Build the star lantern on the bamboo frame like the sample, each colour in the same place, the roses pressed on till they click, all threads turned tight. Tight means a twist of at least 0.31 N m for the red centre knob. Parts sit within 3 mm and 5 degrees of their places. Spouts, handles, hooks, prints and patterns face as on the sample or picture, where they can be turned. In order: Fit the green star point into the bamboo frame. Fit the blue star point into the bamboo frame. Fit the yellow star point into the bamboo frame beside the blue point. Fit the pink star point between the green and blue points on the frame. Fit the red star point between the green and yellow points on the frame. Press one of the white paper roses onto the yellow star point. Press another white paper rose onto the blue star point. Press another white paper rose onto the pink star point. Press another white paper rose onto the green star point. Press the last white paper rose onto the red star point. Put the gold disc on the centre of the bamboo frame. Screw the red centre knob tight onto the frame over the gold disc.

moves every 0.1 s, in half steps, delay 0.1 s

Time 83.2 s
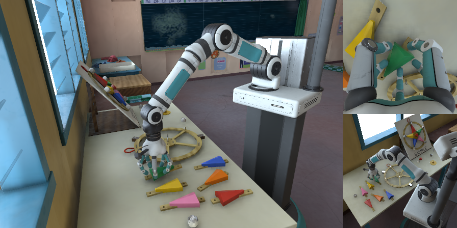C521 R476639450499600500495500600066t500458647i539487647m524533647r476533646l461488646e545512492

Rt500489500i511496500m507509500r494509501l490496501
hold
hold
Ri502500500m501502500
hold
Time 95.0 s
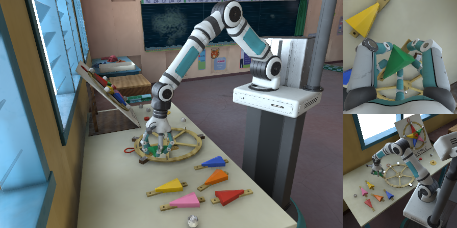C521 R477619463480598491466502594062t500461647i537488647m523532647r477532647l462487647e555492502

R503484591510448525500
R503492589516448520500
R501496589523446514500
R502498587525444509500
R504498587525446507500
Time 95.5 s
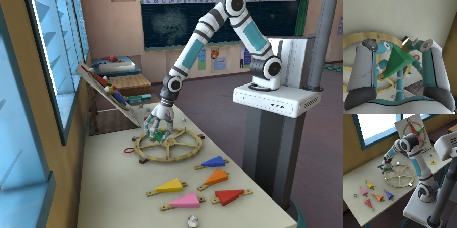C521 R477616489467594490423479560062t500461647i537488647m523532647r477533647l462487647e562481516

R503498589526446505500
R501498589526446501500
R502502587523448492500
R500504586520450482500
R500508586517452474500
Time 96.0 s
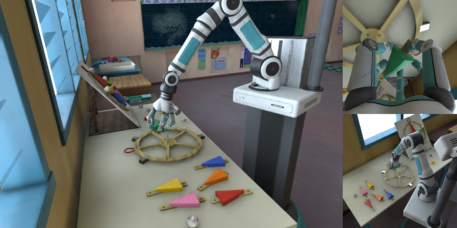C521 R477617514475597495403476509062t500461647i537488647m523531647r477532647l462487647e560481526

R500512584511454467500
R498524580507458469500
R499536570503464474500
R501544546500474484500
R502548524501484494500
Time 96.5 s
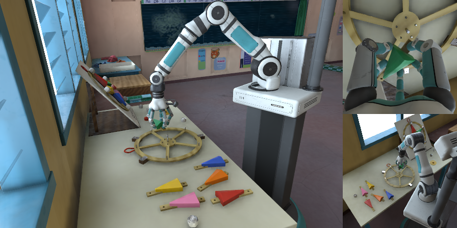C521 R477625533502600495404501473062t500461647i537488647m523531647r477532647l462487647e548491534

R503540508500492498500
R502528500
R502514500
R502502500
hold
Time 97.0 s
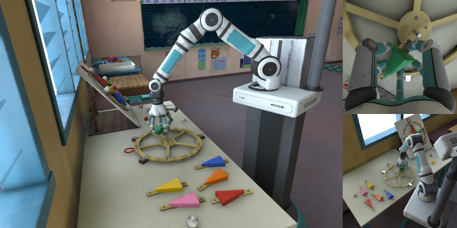C521 R477632534503600495405502469062t500461647i537488647m523531647r477532647l462487647e544495535

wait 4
R502498498
hold
hold
hold
R502504502
R500512504
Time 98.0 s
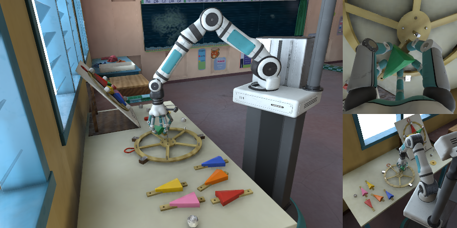C521 R477632534503600495405502469062t500461647i537488647m523531647r477532647l462487647e545495535

hold
hold
hold
hold
R502500502
hold
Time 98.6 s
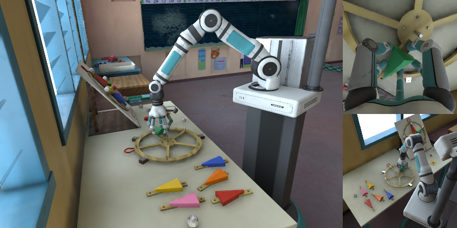C521 R477634535503600495405502469062t500461647i537488647m523531647r477532647l462487647e544496535

R502502500
R502504500
R502506500
R502508500
R504510498
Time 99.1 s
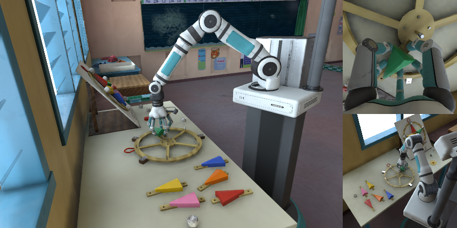C521 R477636535503600495405502469062t500461647i537488647m523531647r477532647l462487647e543497535

R504512496
R504512496
R502510500
R502508500
R502506500
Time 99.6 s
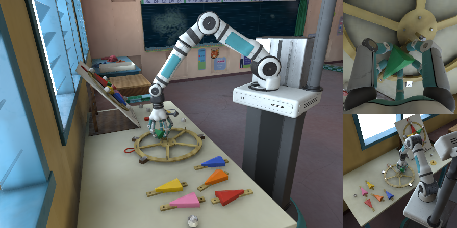C521 R477639534503600495405502469062t500461647i535488647m523531647r477532647l462487647e541499535

R502504500
hold
R502502500
hold
hold
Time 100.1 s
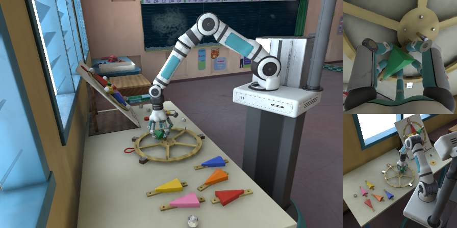C521 R477640535504600495405502469062t500461647i535488646m523531647r477532647l462487647e541500535

R504498500
Ri502499500
R502498502t500496500i505498500m502503500r498502500l497499500
R500496504t500489500i512496500m506508500r494508500l491497500
R497496506t500485500i516495500m509512500r491511500l487496500
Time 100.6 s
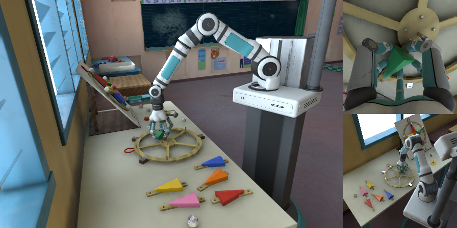C521 R477640535504600495405502469063t500461647i536489646m523532647r477533647l462487647e541500535

R497496506i515495500r492510500l489497500
R497494506i514495500m505507500
R500490504i513496500
R502480502i511496500
R502468500i510497500
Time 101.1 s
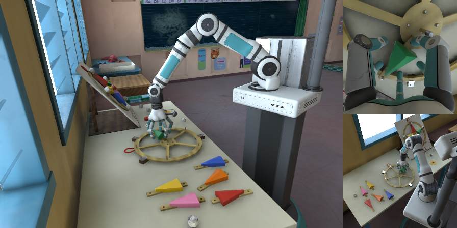C521 R476640537503600495405502469092t500446647i550484646m532544647r468544647l449484647e541500536

R504450496
R509436491502500504500i500501500
R527432470501502512500i495502500
R547436448502502522500i494502500
R567454430503502532500
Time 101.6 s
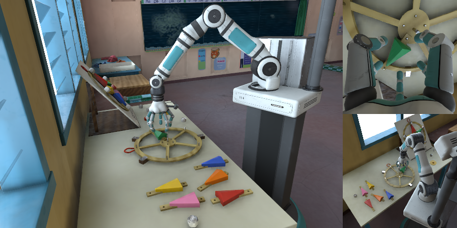C521 R478626534499600496405498470093t500446647i557482647m532544647r468544647l449484647e549490534

R580472417500502538500
R585486412497500528500
R587494412495500512500i499500500
R587498412494500497500
R587500412495500489500
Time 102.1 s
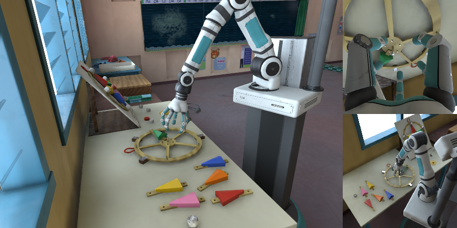C521 R499619511474596496408473471093t500446647i553483647m532544647r468544647l449484647e571474524

R589500414495500485500
R591500416495500485500
R590504418498500482500
R590510420500500478500
R583518428502500478500
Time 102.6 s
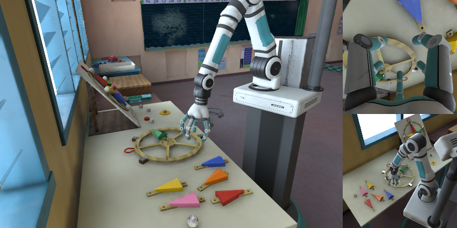C521 R524619487485599493405483472093t500446647i552483647m532544647r468544647l449484647e581471516

R572526439504500482500
R555534455503500488500
R537540471501500492500
R519536486
R508526497
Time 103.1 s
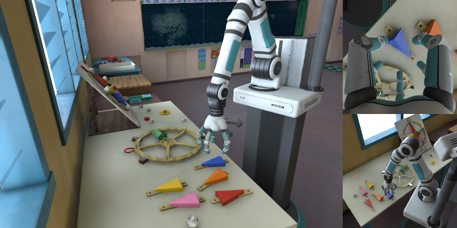C521 R542629472498600496404497472093t500446647i552483647m532544647r468544647l449484647e578476503

R502512500
hold
hold
hold
hold
hold
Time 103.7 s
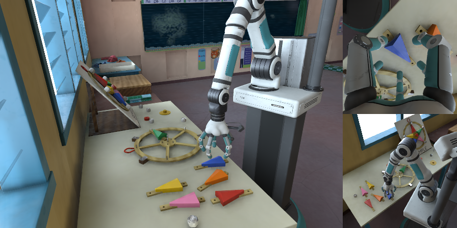C521 R543631471498600496404497472093t500446647i552483647m532544647r468544647l449484647e577476502

R500498504
hold
R500500504
hold
hold
R504510502502498498500t500502500i498501500m499498500r501499500l502500500
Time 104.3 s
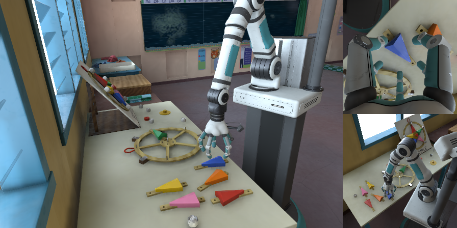C521 R542631471498600496404497472093t500446647i552483647m532544647r468544647l449484647e577477502

R508522505505498494500t500505500i495502500m497496500r503496500l505501500
R510532505507498493500t500509500i492503500m495493500r505493500l508503500
R508538503507498493500t500511500i490503500m494491500r507491500l511504500
R508538503505498494500t500511500i489503500m493490500r507490500l512504500
R506532503t500511500i488504500m493490500r507490500l511503500
